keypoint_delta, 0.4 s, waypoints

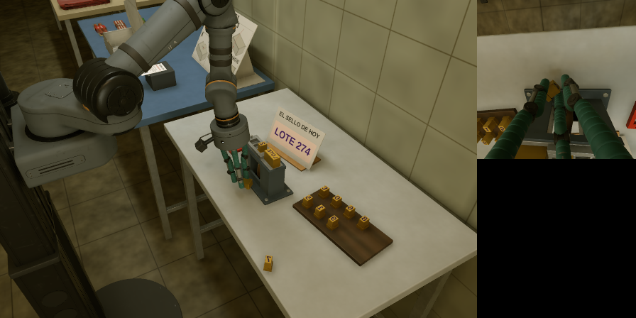R -16 750 829, 14 99 -5, -91 14 40, 26. Base. Camera 1601, -2 63 78, 100 3 0

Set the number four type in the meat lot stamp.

R516460491457507512506496496 B500500500
